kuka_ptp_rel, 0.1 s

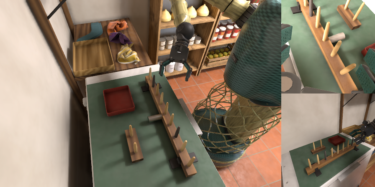R joints 113 33 71 131 60 28 56, 560 162 199, 26 76 -60, 93 -37 -7, 112. Torso joints 605. Camera 713 713 731, 1 -65 -76, -100 0 -1

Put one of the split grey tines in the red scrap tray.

PTP_REL {A1 -1.38, A2 0.59, A3 1.50, A4 0.43, A5 -0.19, A6 4.10, A7 1.71}
GRIP(112.0)
SET_torso({t1 1.5})
